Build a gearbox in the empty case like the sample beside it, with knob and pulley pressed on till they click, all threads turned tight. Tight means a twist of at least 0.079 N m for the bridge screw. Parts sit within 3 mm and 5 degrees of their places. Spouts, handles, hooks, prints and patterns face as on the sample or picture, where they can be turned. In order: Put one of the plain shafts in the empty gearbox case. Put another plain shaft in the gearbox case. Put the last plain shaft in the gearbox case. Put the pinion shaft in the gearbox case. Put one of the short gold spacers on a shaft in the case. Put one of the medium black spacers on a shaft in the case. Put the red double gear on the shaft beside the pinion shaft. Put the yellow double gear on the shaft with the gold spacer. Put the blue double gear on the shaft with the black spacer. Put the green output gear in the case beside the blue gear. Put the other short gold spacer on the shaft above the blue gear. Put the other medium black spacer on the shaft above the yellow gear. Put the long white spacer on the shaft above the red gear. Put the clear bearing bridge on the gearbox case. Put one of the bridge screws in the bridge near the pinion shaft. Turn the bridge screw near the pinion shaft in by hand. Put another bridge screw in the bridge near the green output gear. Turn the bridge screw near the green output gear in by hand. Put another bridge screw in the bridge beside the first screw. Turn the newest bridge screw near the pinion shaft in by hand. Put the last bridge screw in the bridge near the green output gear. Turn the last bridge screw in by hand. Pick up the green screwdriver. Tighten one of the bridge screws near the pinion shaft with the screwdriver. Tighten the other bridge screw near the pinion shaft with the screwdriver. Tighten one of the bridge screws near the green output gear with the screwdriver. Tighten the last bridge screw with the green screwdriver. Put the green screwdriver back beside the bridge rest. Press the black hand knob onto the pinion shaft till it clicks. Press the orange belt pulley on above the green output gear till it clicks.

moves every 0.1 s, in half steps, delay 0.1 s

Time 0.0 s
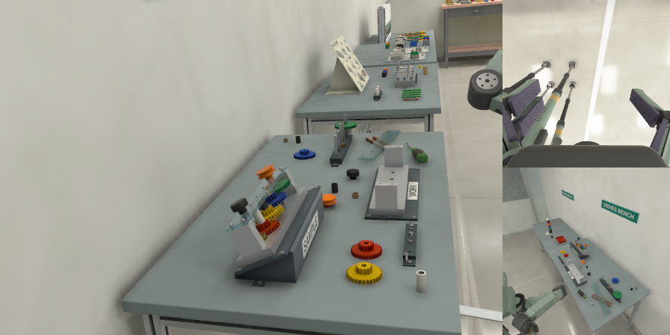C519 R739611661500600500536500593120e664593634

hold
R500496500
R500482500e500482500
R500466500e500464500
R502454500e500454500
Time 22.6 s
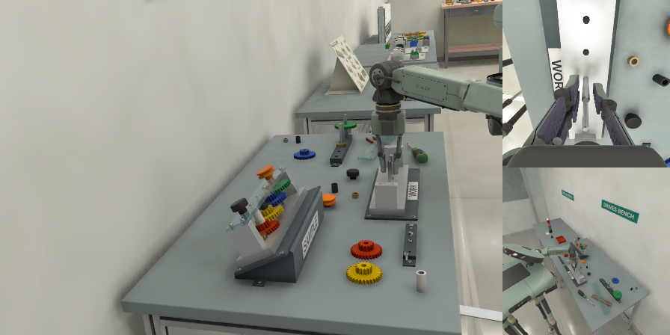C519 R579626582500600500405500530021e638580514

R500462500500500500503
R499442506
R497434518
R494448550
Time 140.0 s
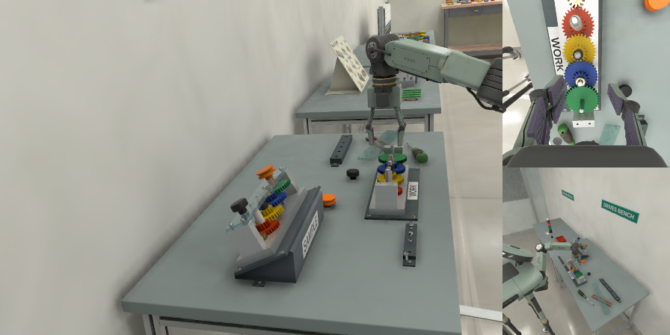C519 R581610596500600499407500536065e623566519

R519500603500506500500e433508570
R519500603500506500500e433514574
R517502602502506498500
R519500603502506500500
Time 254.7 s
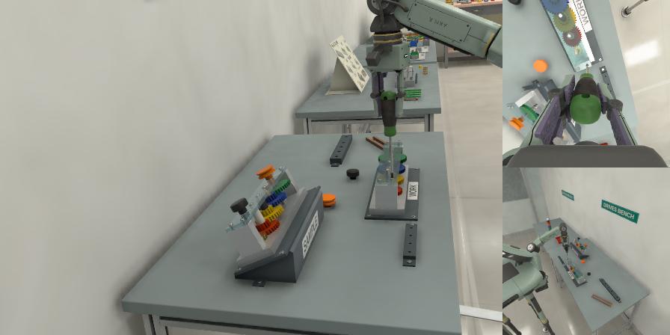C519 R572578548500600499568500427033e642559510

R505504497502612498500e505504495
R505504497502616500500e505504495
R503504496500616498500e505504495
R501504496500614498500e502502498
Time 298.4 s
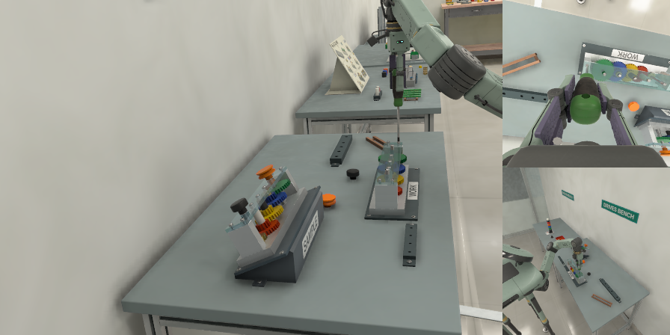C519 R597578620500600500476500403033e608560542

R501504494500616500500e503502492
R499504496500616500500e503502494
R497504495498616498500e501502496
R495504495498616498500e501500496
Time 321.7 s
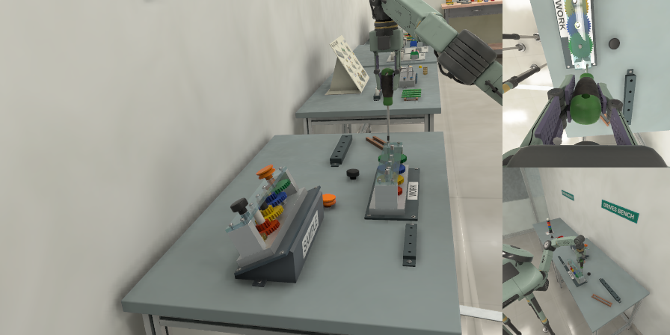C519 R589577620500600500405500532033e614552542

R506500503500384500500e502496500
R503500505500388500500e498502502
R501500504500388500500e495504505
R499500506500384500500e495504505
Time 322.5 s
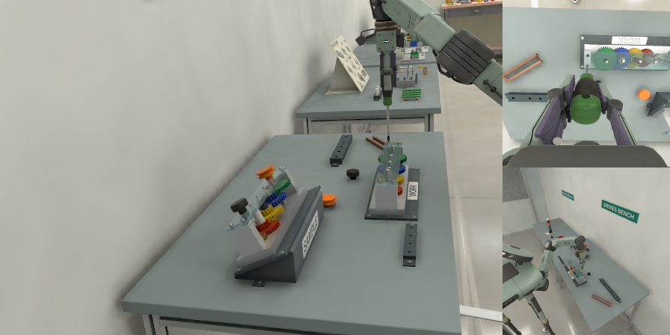C519 R589577622500600500482500402033e613552543

R497500504500388500500e497502504
R495500503500406500500e504494501
R496500501500426500500e498500502
R500506502500460500500
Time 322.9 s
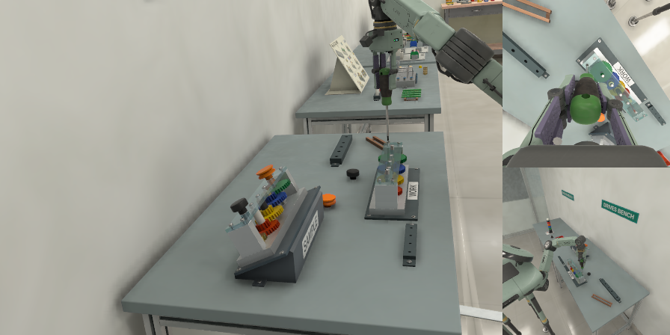C519 R589577623500600500555500416033e613552544

R500512500500492500500
R500508498500526500500e484522499
R502504498500558500500e477530502
R502504498500588500500
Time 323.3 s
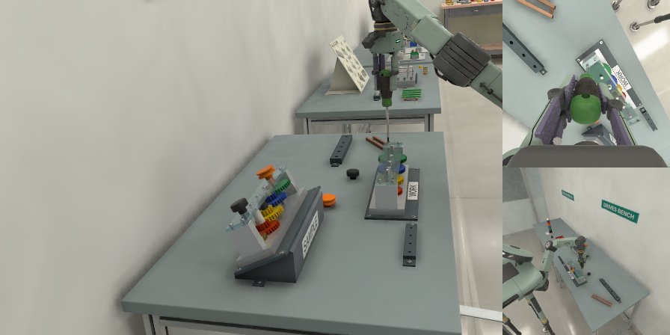C519 R589578623500600500553500415033e611554544

R503504496500606500500e475536504
R503504496500614498500e486522500
R503504496500618498500e497508495
R501504496500620500500e501504494
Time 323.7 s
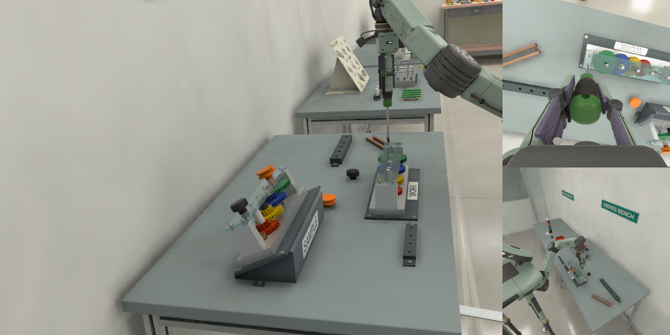C519 R590578622500600500478500403033e607560545

R501504494500616500500e501504492
R499504494500618498500e503502492
R497504495500618498500e503502494
R497504495500618500500e501502496
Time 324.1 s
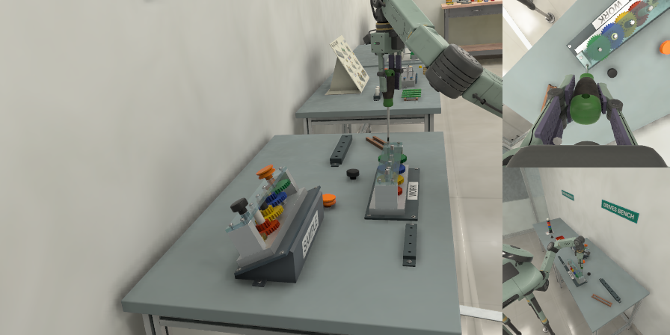C519 R590578621500600500411500454033e607560544

R497504495500618500500e501502496
R494504497500620500500e501502496
R494504497498618500500e500502498
R494504499498616500500e500500500
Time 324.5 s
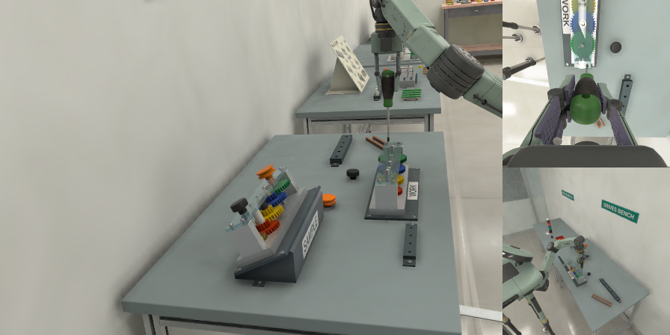C519 R589578620500600500408500538033e608560543

R494504499500618500500e500500500
R494504501500618500500e498500502
R493504503498620500500e498502502
R493504503498618500500e497502504
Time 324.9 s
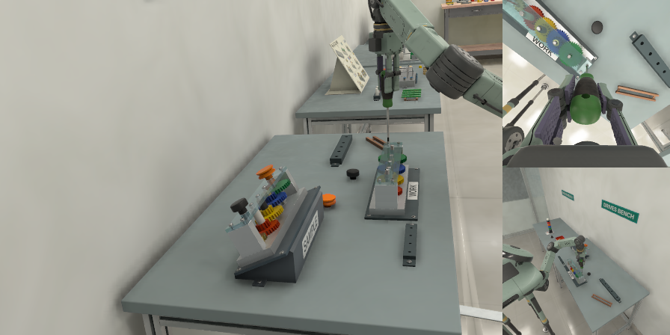C519 R588578620500600500470500595033e607560543

R495504503500616500500e500502502
R497504504500618500500e500500502
R499504506500616500500e497500504
R499504506500600500500e498500502
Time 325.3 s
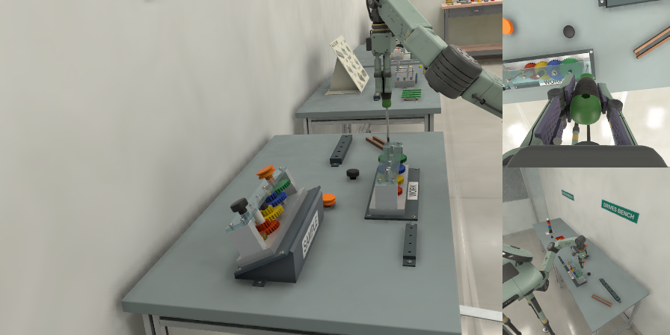C519 R587578621500600500552500585033e607560544

R499504504500578500500e498502502
R500504502500546500500
hold
hold
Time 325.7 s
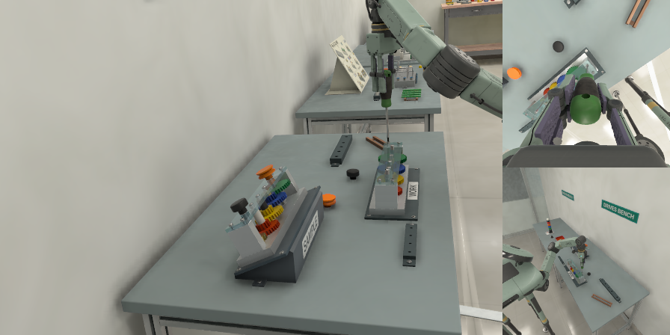C519 R587578622500600500585500553033e606560545

R500498500e507494497
R500492500500498500500e511486496
R500492498500474500500
R499496496500444502500
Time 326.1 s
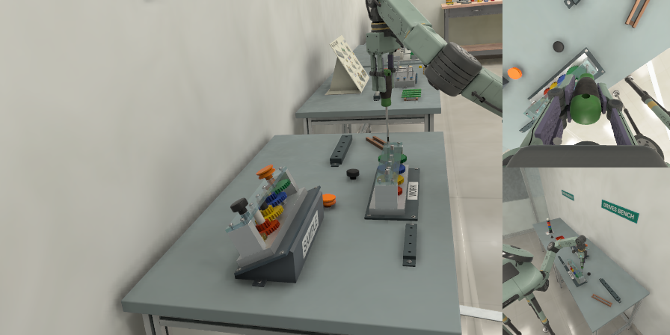C519 R587577622500600500583500556033e607559545

R499500494500414502500
R501500496502396500500e528472489
R503498496502388500500e512490492
R503500496500388500500e507496495
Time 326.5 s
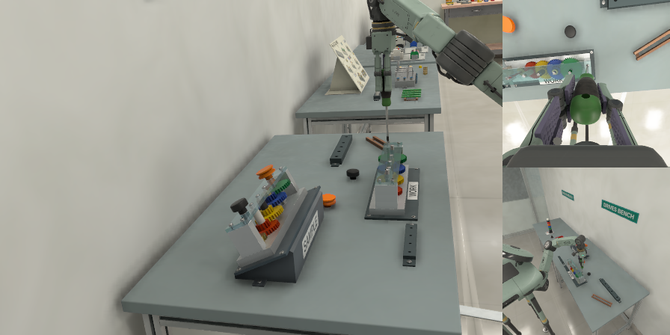C519 R587577621500600500531500595033e613553543

R503500494500384500500e507496495
R505498497500386500500e503500496
R506498499500386500500e498502498
R506500499500388500500e500500498
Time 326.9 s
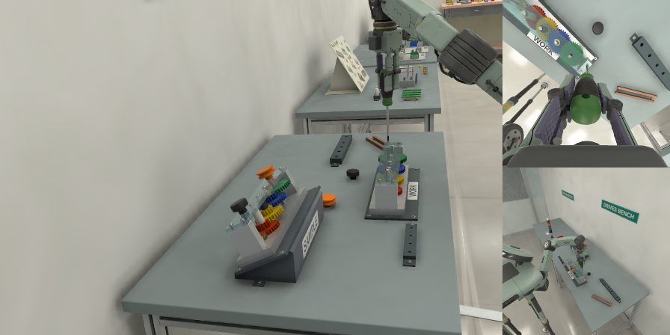C519 R588577620500600500448500585033e614552542

R504500501500388500500e502498498
R504500501500386500500e502498498
R504500503500388500500e500500500
R506500503502384500500e500502500
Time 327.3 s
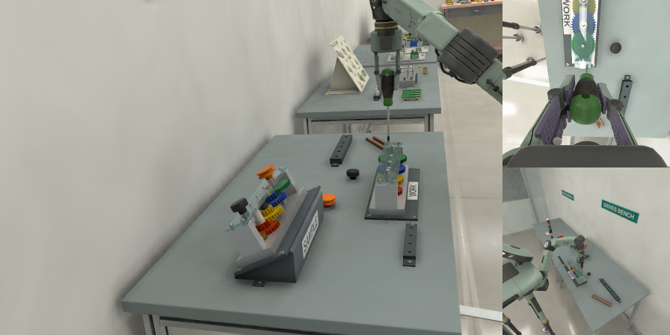C519 R589577620500600500402500517033e614552541

R503500505502386500500e498502502
R501500504500386500500e495502505
R501500506500384500500e493504507
R501500506500384500500e493504505
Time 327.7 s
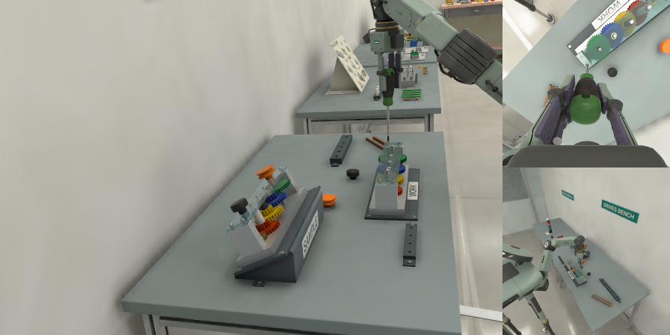C519 R590577621500600500423500437033e614552542

R499498504500386500500e495502505
R497498504500386500500e503494505
R497500504500384500500e504494503
R497500504500390500500e497500504
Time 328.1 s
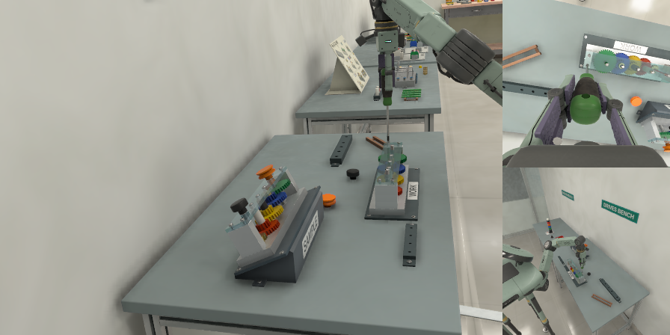C519 R589577622500600500497500400033e613552543

R495500503500404500500e499498504
R496500501500428500500e493506503
R500504500500458500500
R500512500500490500500e492512499
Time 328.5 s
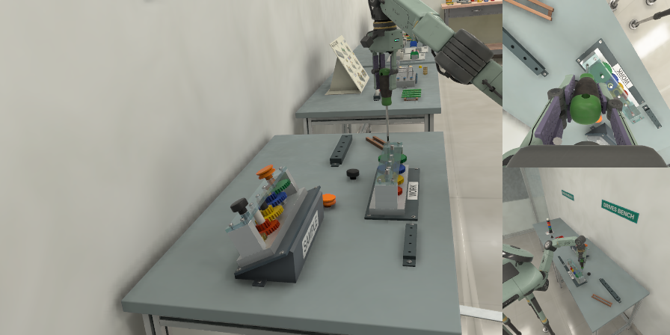C519 R589577623500600500557500418033e613552544

R500510500500526500500e484520501
R502506500500558500500e479526503
R502506498500586500500
R503506496500606500500e475538504
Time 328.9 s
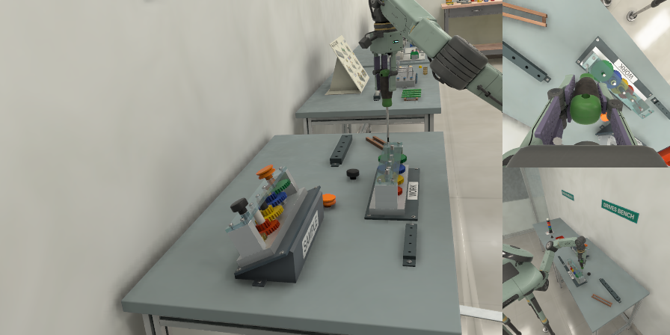C519 R589578623500600500534500406033e610555544

R503506496500616498500e486524500
R501506496500618498500e497510495
R501506494500618500500e501504492
R501506494500614500500e501504492
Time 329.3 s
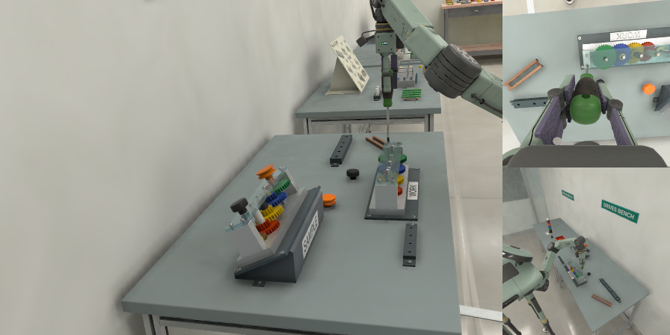C519 R590578622500600500452500412033e607560545

R499506496500616498500e501504494
R497506495500616498500e501502494
R497506495500618498500e501502494
R495506495500618498500e501502496
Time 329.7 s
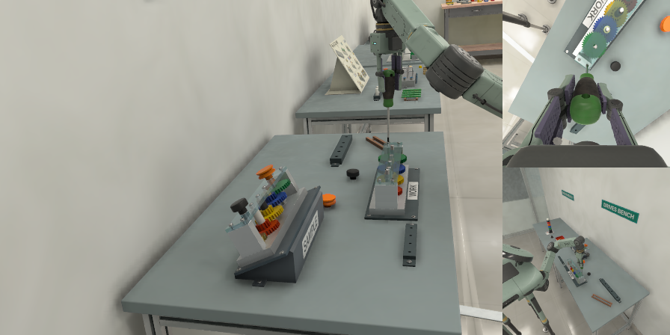C519 R590578621499600500402499479033e607560543

R494506497498616498500e500504498
R494506499498614500500e498502500
R494506499500614500500e498502500
R494506499500618500500e498502500
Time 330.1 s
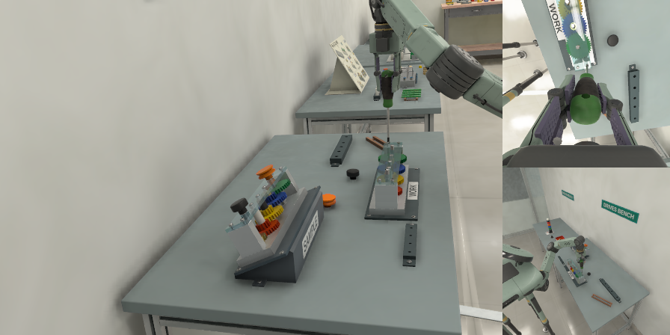C519 R589578620500600500420500560033e607560543

R494506501500616500500e500500502
R493506503498618500500e497500504
R495506503498616500500e497502504
R495506503500618500500e498502502
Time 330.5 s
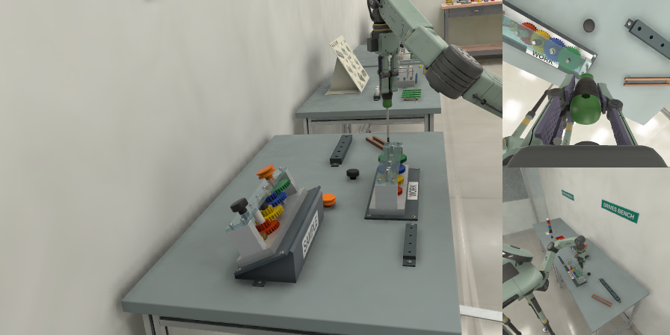C519 R588578621500600500492500600033e607560543

R497506504500616500500e498502502
R497506506500614500500e497502504
R499506504500596500500e497502504
R499506504500574500500e498502502
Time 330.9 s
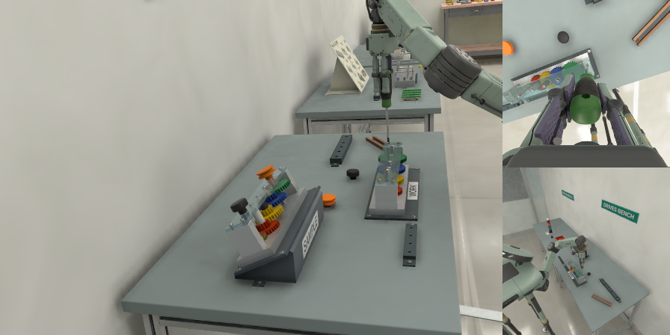C519 R587578622500600500568500573033e607560544

R500506502500546502500
hold
hold
hold
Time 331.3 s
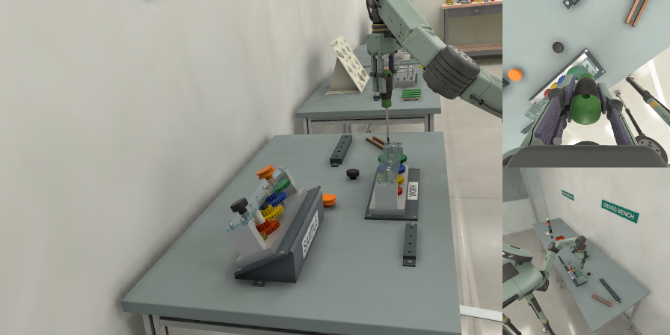C519 R587578622500600500585500552033e606561545

R498498500e506492499
R498492500500496500500e511486498
R498492498500472500500e517478495
R500496498500444502500e526468490
R501498496500416502500
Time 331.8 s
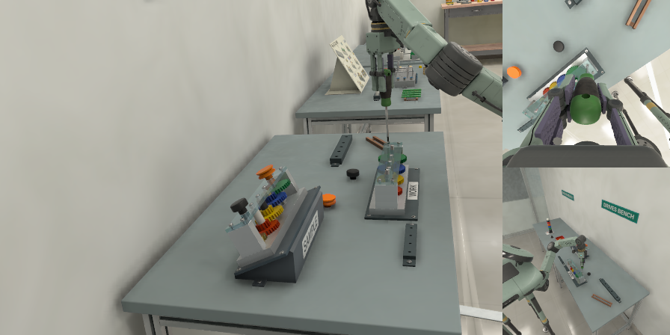C519 R587577622500600500581500559033e608558544

R501498494500398500500e524474490
R501500494502388500500e507494493
R503500496502388500500e505498495
R505500497500384500500e507496495
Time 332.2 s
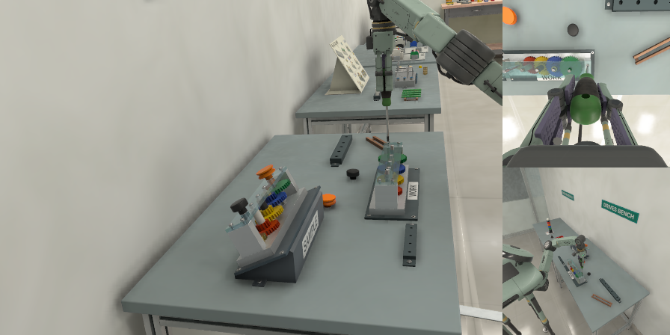C519 R587577621500600500522500598033e613553542

R505500497500386500500e503500496
R505500497500384500500e498502498
R504500499500386500500e502500498
R506498501500386500500e502498498
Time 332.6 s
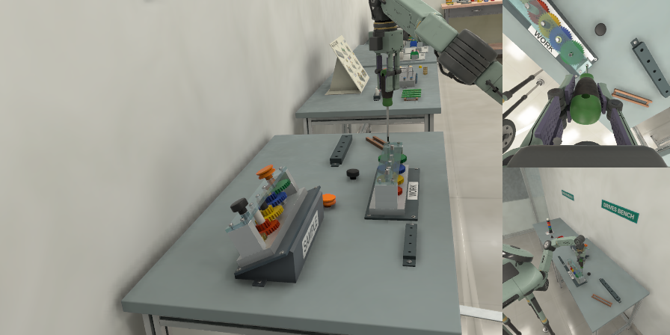C519 R588577620500600500440500580033e614552541

R506498503500388500500e502498500
R506500503502388500500e500500500
R504500503502384500500e500502500
R504500503500388500500e498502502
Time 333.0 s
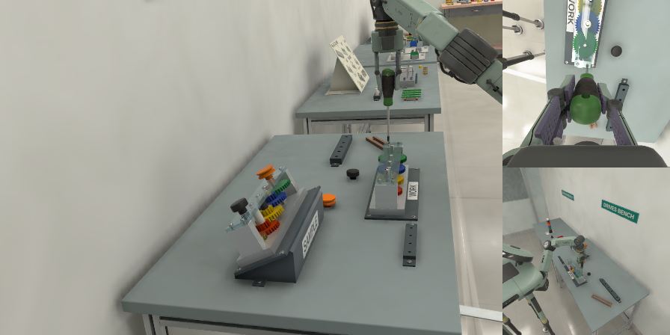C519 R589577621500600500400500507033e614552541

R503500505500386500500e495502505
R501500506500386500500e493504505
R499500506500386500500e493504505
R499500506500384500500e504494503
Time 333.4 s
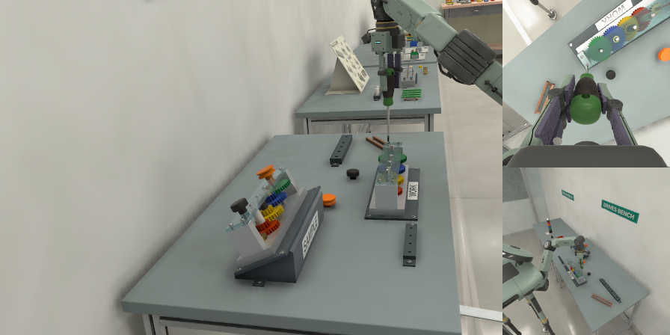C519 R590577622500600500429500430033e613552542

R497500506500384500500e506492503
R497498504500384500500e499498504
R497498504500388500500e491508503
R496500501500406500500e498502502
